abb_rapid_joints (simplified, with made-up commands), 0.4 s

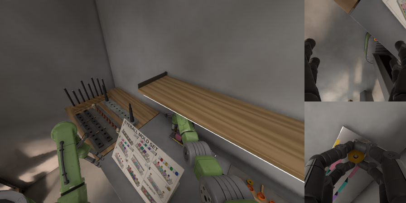R joints -7 51 3 50 131 132 145, 672 -128 85, 0 0 -100, 99 -12 0, 0, tips 19 -8 146, 18 6 145, -18 11 146, -18 -8 145. L joints 32 -39 96 61 75 -165 133, 370 380 136, 0 0 -100, 0 -100 0, 126, tips 18 74 147, 18 -74 147, -18 -74 147, -18 74 147. Torso joints 730. Base. Camera 122 8 742, 80 6 -59, 7 -100 0
T_ROB_R: MoveAbsJ [-6.7,51.4,3.2,50.4,131.1,132.5,144.8], v10, fine, tool0;
T_ROB_R: g_MoveTo 0.0;
T_ROB_R: Set_thumb [19.0,-8.0,145.7];
T_ROB_R: Set_index [18.4,6.3,144.9];
T_ROB_R: Set_middle [-18.4,11.3,146.4];
T_ROB_R: Set_ring [-18.4,-8.2,145.4];
T_ROB_L: MoveAbsJ [32.4,-39.4,96.4,61.3,75.4,-165.1,133.0], v10, fine, tool0;
T_ROB_L: g_MoveTo 126.1;
T_ROB_L: Set_thumb [18.4,74.0,146.6];
T_ROB_L: Set_index [18.4,-74.1,146.5];
T_ROB_L: Set_middle [-18.4,-74.1,146.5];
T_ROB_L: Set_ring [-18.4,74.1,146.5];
Set_torso [730.4];
Set_base [0.0,0.0,0.0];

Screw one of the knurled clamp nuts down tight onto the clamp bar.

T_ROB_R: MoveAbsJ [-6.7,51.7,3.3,49.8,131.2,132.2,141.6], v10, fine, tool0;
T_ROB_R: g_MoveTo 22.8;
T_ROB_R: Set_thumb [18.4,-18.3,146.8];
T_ROB_R: Set_index [18.4,19.6,146.5];
T_ROB_R: Set_middle [-18.4,18.0,146.5];
T_ROB_R: Set_ring [-18.4,-19.6,146.9];
Set_base [0.1,-0.2,0.0];
